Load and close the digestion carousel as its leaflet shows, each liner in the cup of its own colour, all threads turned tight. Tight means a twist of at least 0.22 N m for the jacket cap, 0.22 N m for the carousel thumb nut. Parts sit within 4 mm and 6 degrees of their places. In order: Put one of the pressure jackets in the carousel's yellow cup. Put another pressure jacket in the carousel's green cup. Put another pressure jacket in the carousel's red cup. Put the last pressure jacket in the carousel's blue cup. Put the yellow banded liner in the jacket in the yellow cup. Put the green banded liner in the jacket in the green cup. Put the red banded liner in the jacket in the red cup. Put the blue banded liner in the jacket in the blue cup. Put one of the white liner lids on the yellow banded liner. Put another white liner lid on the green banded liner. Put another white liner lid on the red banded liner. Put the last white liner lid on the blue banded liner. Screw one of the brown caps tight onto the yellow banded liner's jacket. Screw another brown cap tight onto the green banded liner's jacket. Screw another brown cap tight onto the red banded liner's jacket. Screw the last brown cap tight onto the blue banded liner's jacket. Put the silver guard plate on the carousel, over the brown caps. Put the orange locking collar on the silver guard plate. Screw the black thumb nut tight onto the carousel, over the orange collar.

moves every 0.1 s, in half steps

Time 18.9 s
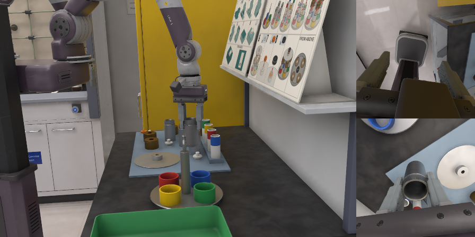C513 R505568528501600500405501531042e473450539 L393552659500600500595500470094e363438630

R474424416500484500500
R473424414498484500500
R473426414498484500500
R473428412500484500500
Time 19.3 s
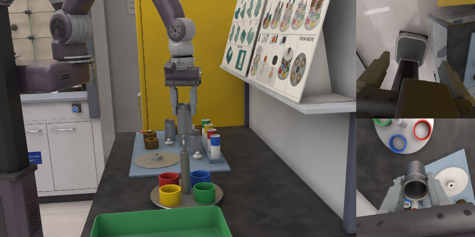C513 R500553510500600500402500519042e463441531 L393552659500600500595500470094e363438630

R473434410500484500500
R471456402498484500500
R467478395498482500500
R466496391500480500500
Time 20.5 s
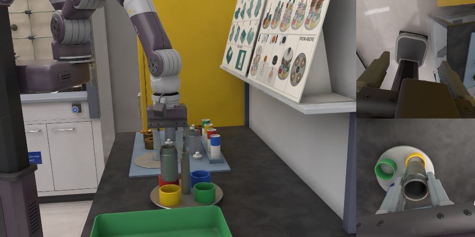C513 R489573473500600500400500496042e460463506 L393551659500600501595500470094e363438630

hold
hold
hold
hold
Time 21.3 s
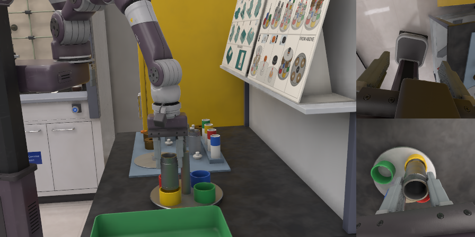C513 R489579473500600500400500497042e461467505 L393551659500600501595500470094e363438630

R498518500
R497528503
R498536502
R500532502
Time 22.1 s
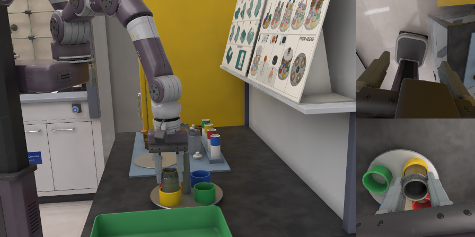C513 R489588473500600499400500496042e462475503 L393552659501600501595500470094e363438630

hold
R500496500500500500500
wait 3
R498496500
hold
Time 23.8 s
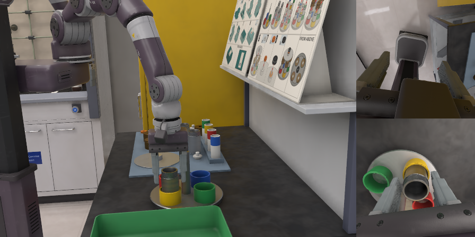C513 R489588472500600500400500496056e462475503 L393551659500600501595500470094e363438630

hold
R498488502
R498464502
R498436502
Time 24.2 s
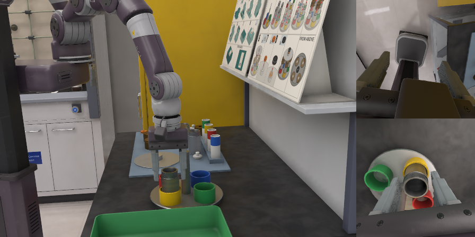C513 R489585473500600500400500496056e461472504 L393551659500600501595500470094e363438630

R498410500
R498394502
R499388506
R503404526502498500507
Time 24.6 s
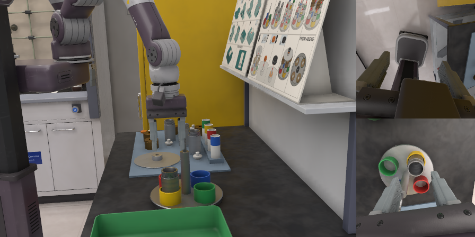C513 R489564473501600499400501496056e458456509 L393552659500600501595500470094e363438630

R511442563502492502500
R518476594500488502500
R521494606500486502500
R521506610502486500500
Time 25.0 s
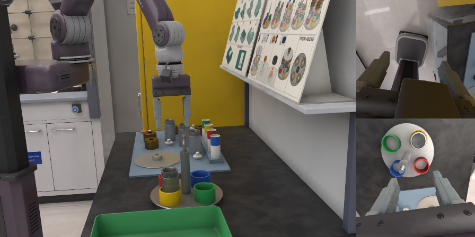C513 R493557490500600499401500489063e459446520 L393552659500600501595500470094e363438630

R521516608502486500500
R521522606502486500500
R519524606502486500500
R519526606502486500500
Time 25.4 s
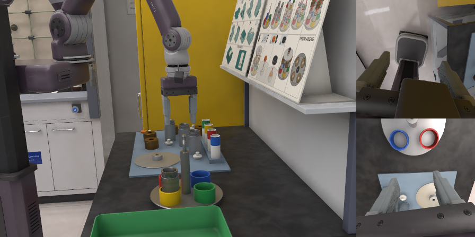C513 R498561513500600499402500479063e465445531 L393552659500600501595500470094e363438630

R520526604502486500500
R519526606502486500500
R521524606502486500500
R521526606502486500500
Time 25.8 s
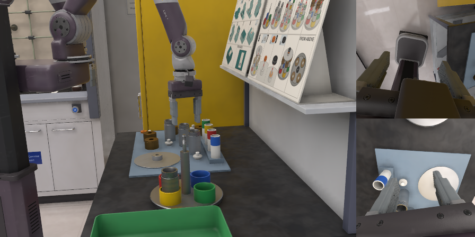C513 R503567536500600499405500469063e472448544 L393552659500600501595500470094e363438630

R520526604502486500500
R520526604502486500500
R520524604502488498500
R519522596502488498500
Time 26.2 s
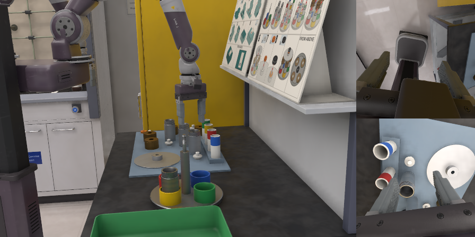C513 R508573559500600499408500460063e477453559 L393552659500600501595500470094e363438630

R515518579502490500500
R509512553502492500500
R503506524
hold
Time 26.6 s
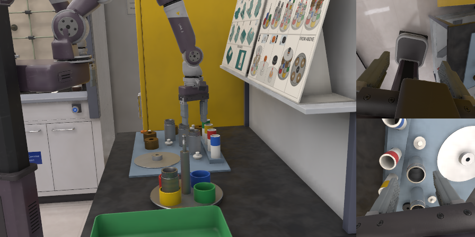C513 R510576571500600499411500455063e479457567 L393552660500600500595500470094e363438630

hold
hold
R496516501
R494534501
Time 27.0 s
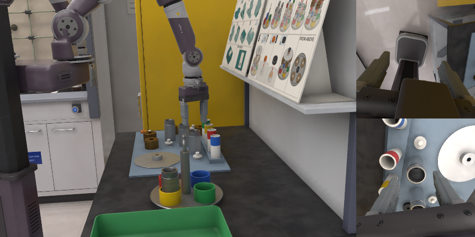C513 R510578571500600500411500455063e479458567 L393552659500600501595500470094e363438630

R496544499
R498546498
R498542498
R498534498
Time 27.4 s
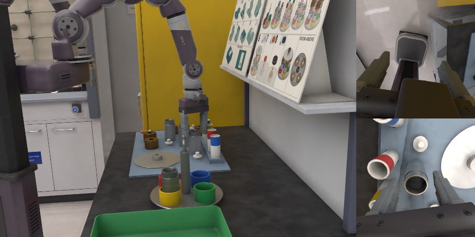C513 R510588571500600500411500455063e483466568 L393552659500600501595500470094e363438630

R496518499
hold
hold
R498498498500500500460
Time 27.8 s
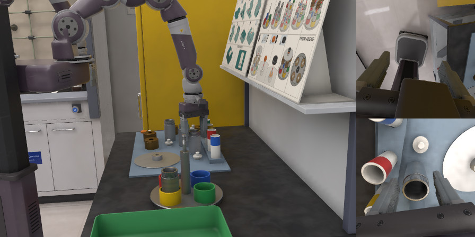C513 R510590571500600500411500455063e483469568 L393552659500600500595500470094e363438630

R498498498500500500460
R498498498500500500460
R498498498500500500490
R498498498500500500490
R498498498500500500490
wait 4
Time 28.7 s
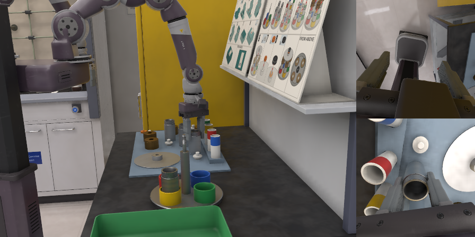C513 R510590571500600500411500455042e483469568 L393552659500600500595500470094e363438630

R498472498
R499444494
R500426473502504498500
R497420447502506500500
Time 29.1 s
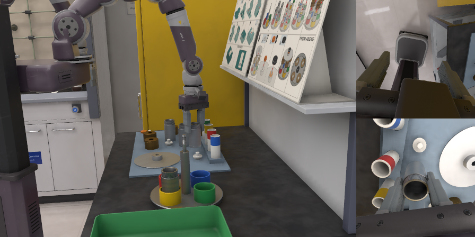C513 R510582569500600500410500456042e481461566 L393552660500600500595500470094e363438630

R498430423500508500500
R501446408498510500500
R501454402500512500500
R503454399500512500500
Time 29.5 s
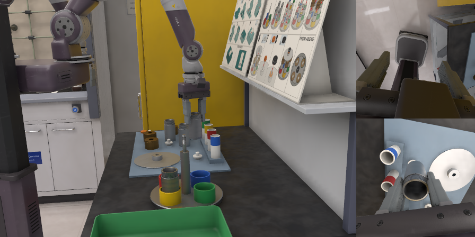C513 R510570550500600501407500462042e476452553 L393552659500600500595500470094e363438630

R501454400500512500500
R501452400498512498500
R499452400498512498500
R499454400500512500500
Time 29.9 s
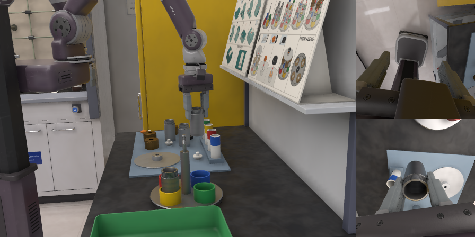C513 R510561529500600500404500471042e471447541 L393552659500600500595500470094e363438630

R501454400500512500500
R503454397498510498500
R501454398498510498500
R499454400498512498500
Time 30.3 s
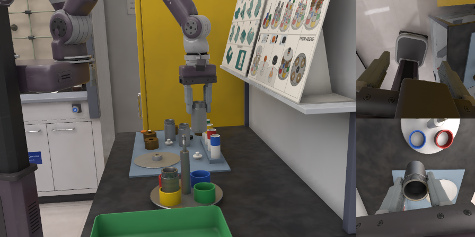C513 R511552508500600501402500478042e467446531 L393552659500600501595500470094e363438630

R501452400500512498500
R501458400500512500500
R500484404498512500500
R500516414498510498500
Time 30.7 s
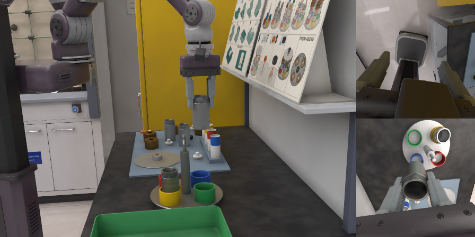C513 R511545486499600501401500487042e465449520 L393551659500600501595500470094e363438630

R499554437498506498500
R499582457498504498500
R497596474498504498500
R498596482
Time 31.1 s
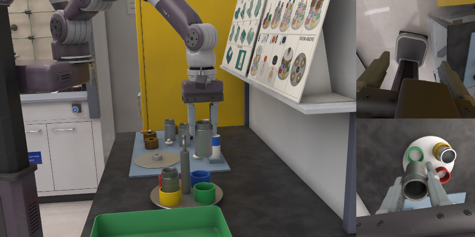C513 R511562476500600500400500491042e468464512 L393551659500600501595500470094e363438630

R497580488500502498500
R498558492
R497528497
hold
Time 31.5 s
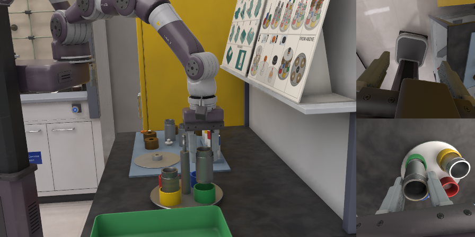C513 R511576473500600500400500492042e470476509 L393551659500600501595500470094e363438630

hold
hold
R498496502
hold
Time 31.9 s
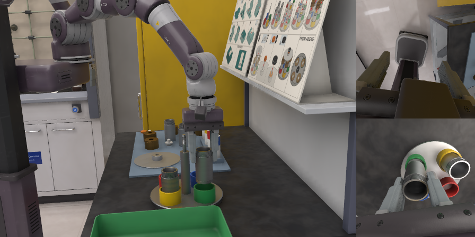C513 R511576474501600500400501492042e470476509 L393551659500600501595500470094e363438630

R498496502
R498496502
hold
R498494502
hold
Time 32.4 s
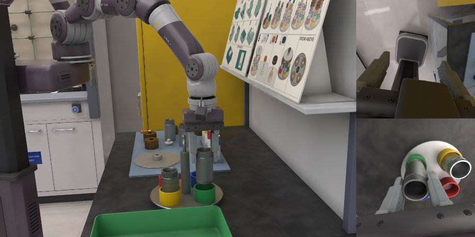C513 R511576474501600500400501492042e470476509 L393551659500600501595500470094e363438630

hold
R497506503
R497518505
R497522503
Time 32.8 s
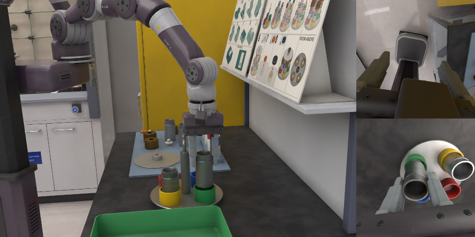C513 R511579474500600500400500492042e470477509 L393551659500600501595500470094e363438630

R498518500
R498526500
R498536502500500500500
R498532502
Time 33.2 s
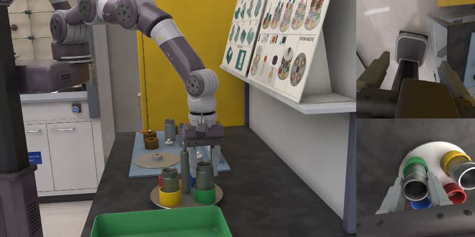C513 R511586474500600500400500492042e471484509 L393551659500600501595500470094e363438630

R498520502
R498506502
hold
hold
hold
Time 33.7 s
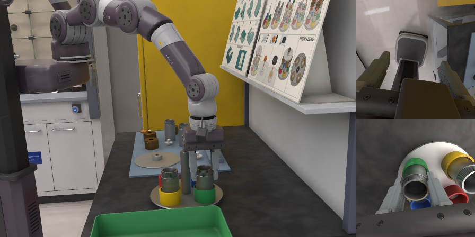C513 R511588474500600500400500492042e471486509 L393552659500600501595500470094e363438630

R498496500
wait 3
R498494500
hold
hold
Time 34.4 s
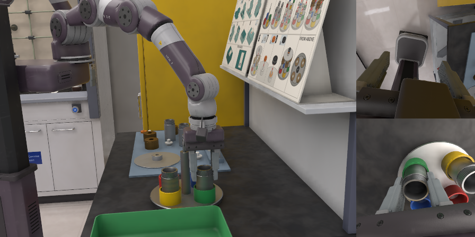C513 R511588474500600500400500492042e471486509 L393551659500600501595500470094e363438630

hold
R498498500500500500514
hold
R497498503
hold
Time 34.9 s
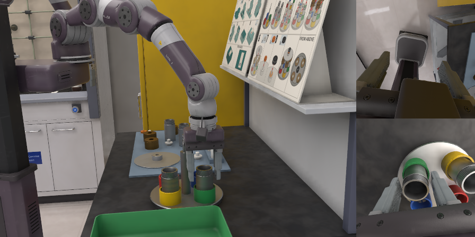C513 R511588474500600500400500492056e471486509 L393552659500600501595500470094e363438630

R498494502
R498472500
R498446500
R498416502
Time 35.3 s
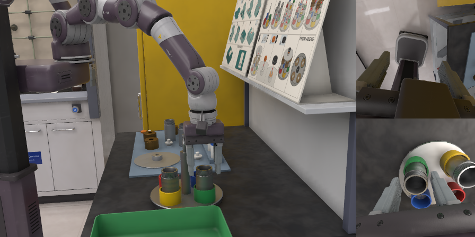C513 R511583474500600500400500492056e470481509 L393552659500600501595500470094e363438630

R498398502
R498390502
R497398515500500502507
R494428550
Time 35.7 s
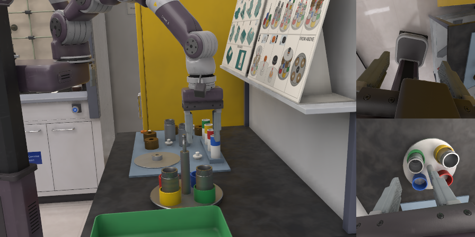C513 R511561475500600500400500492056e468464512 L393552659500600501595500470094e363438630

R492462586
R490486604
R488498609500502500500
R488510609
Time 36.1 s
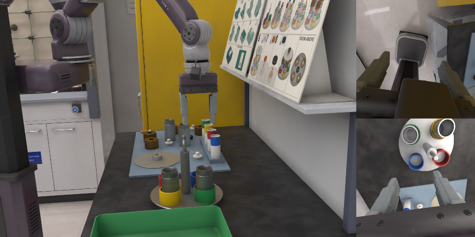C513 R510557496500600499400500493063e467451524 L393552659500600501595500470094e363438630

R488516609
R488518609502500502500
R488518609
R488520607
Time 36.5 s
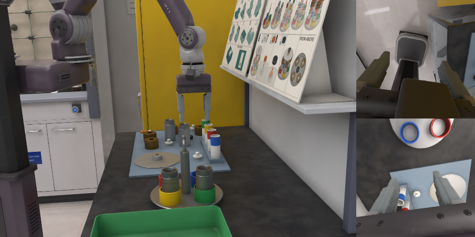C513 R508560516500600499400500493063e469448536 L393552659500600501595500470094e363438630

R490520606502502500500
R488520607
R488518607
R488520607
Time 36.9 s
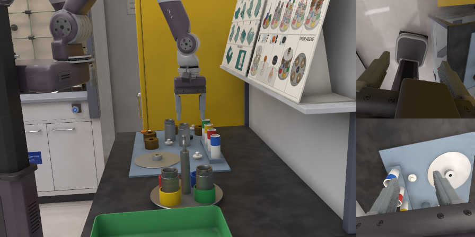C513 R506565542500600499400500494063e472447549 L393552659500600501595500470094e363438630

R490520606
R490520606
R488520607502502500500
R488520607
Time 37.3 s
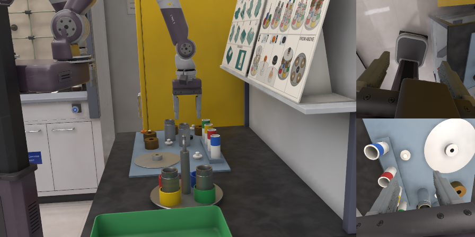C513 R504570565500600499400500495063e474450563 L393552659500600501595500470094e363438630

R490518606
R490518606
R489518601
R489516584
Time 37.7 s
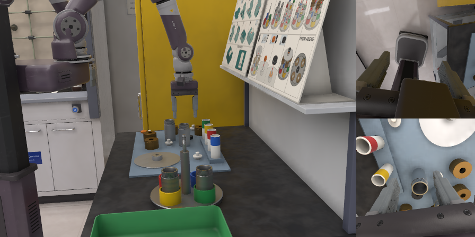C513 R502574587500600499400500495063e474454579 L393552660500600501595500470094e363438630

R493512561
R497504533502502500500
hold
hold
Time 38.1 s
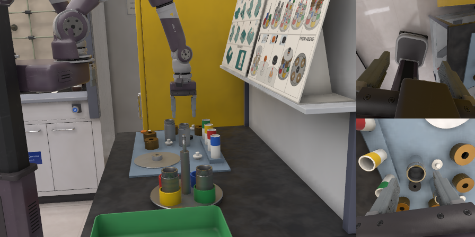C513 R501576596500600500400500496063e473456585 L393552659500600501595500470094e363438630

hold
hold
hold
R496498499
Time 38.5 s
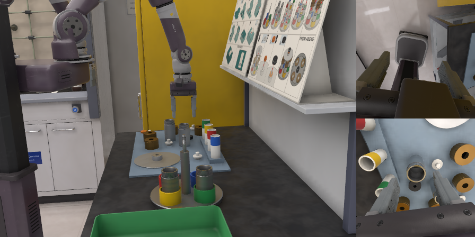C513 R501576596500600500400500496063e473456585 L393552659500600500595500470094e363438630

R495498497
hold
hold
R498500498
R498514498
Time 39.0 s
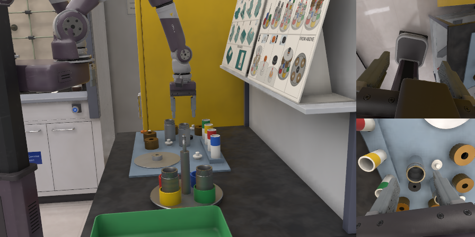C513 R501576596500600500400500496063e473456584 L393552659500600501595500470094e363438630

R498532498500498500500
R498544498
R498546498
R498542498
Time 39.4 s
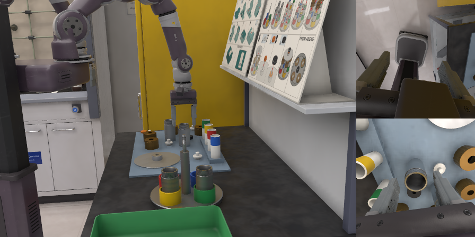C513 R501584596499600500400499495063e476464586 L393552659500600501595500470094e363438630

R496534499
R496520499
hold
hold
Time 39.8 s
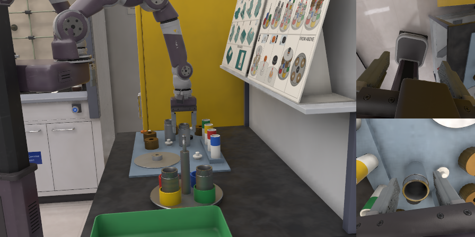C513 R501590596500600500400500495063e478468586 L393552659500600501595500470094e363438630

R498496498500500500460
R498498498500500500460
R498498498500500500460
R498498498500500500490
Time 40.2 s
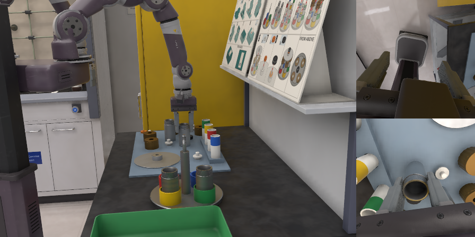C513 R501590596500600500400500495042e478468586 L393552659500600500595500470094e363438630

R498498498500500500490
R498498498500500500490
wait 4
R497470497
R495446487
R494446452500502498500
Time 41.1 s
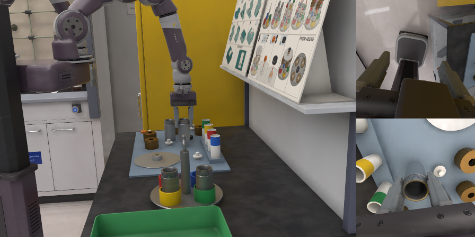C513 R501584593500600500400500495042e476463585 L393552660500600500595500470094e363438630

R486458415
R484472397
R485484391500502500500
R485490391
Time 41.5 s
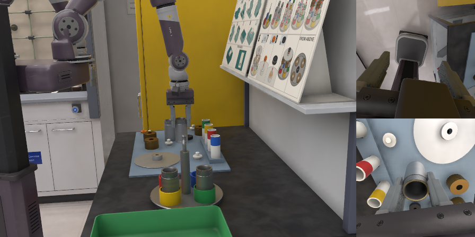C513 R498580571500600500400500497042e476457570 L393552659500600500595500470094e363438630

R485488391
R483488391500502500500
R482488389
R482488389
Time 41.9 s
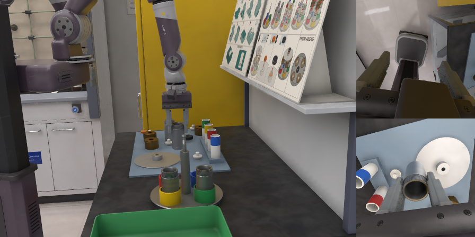C513 R495578548500600501400500498042e475454552 L393552659500600500595500470094e363438630

R485488391498502500500
R485488391
R484488389
R485488391
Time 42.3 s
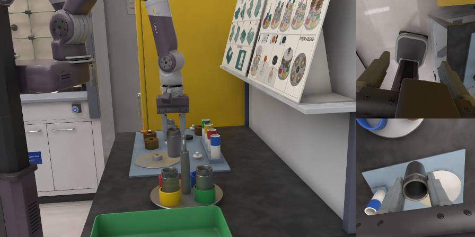C513 R492576524500600501400500499042e470454536 L393552659500600500595500470094e363438630

R484488389498502498500
R484490389
R487492392500502500500
R489496410500502500500
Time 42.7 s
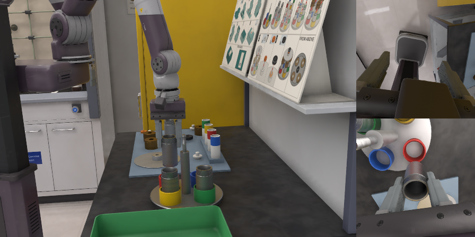C513 R489575501500600501400500500042e465456521 L393551659500600501595500470094e363438630

R491496430
R494496462
R497496488
hold
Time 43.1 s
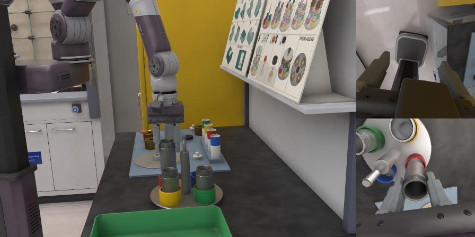C513 R488576494500600500400500501042e462458516 L393551659500600501595500470094e363438630

hold
hold
hold
R498506500
R496518501
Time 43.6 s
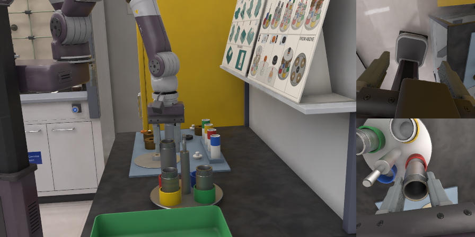C513 R488576494500600500400500501042e463458516 L393551659500600501595500470094e363438630

R496522501
R498520500
R498528500
R498536500
